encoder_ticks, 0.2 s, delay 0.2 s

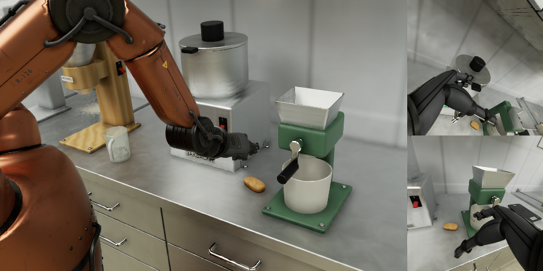R joints -14 50 -9 112 -39 -29 57, 529 37 207, -1 65 -76, 100 5 3, 76, tips 13 -5 104, 19 83 106, 5 85 105, -9 34 55. L joints 17 -15 -21 142 -61 -30 116, 398 344 456, 79 -58 -22, -52 -81 26, 81, tips 13 10 103, 18 -89 104, 3 -89 105, -11 -90 102. Torso joints 320. Camera 358 -772 658, 12 89 -44, 98 -17 -8
1884,2621,1941,3318,1599,1715,2698,76,13,-5,104,19,83,106,5,85,105,-9,34,55,2246,1883,1808,3660,1349,1706,3371,81,13,10,103,18,-89,104,3,-89,105,-11,-90,102,320

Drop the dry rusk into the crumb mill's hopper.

1790,2767,1916,3185,1674,1741,2659,78,13,-8,104,20,86,105,5,85,105,-9,34,56,2247,1884,1808,3660,1349,1704,3370,81,13,10,103,18,-89,104,3,-89,105,-11,-90,102,320
